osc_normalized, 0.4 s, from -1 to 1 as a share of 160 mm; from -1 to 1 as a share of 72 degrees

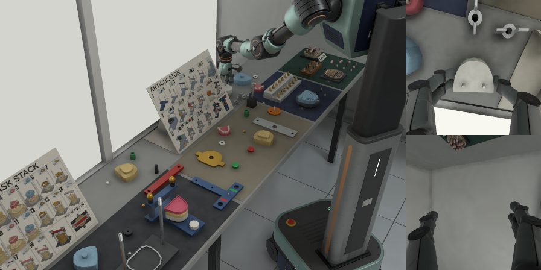R 474 -245 1134, 97 4 -25, -7 99 -12, 126, tips 0 -75 146, 12 74 147, -12 74 147. L 586 287 836, 0 0 -100, -65 76 0, 65, tips 0 42 146, 12 -38 147, -12 -41 147. Base. Camera -1185 1209 2019, 73 -33 -59, -41 -91 0

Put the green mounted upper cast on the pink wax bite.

[0.000, 0.000, 0.000, 0.000, 0.000, 0.000, -1.00, 0.000, 0.000, 0.000, 0.000, 0.000, 0.000, 0.000, 0.000, 0.000, 0.000, 0.000, 0.000, 0.000, 0.000, 0.000, 0.28, 0.000, -0.133, -0.032, 0.000, 0.115, -0.025, 0.000, 0.127, -0.019, 0.000, 0.000, 0.000]
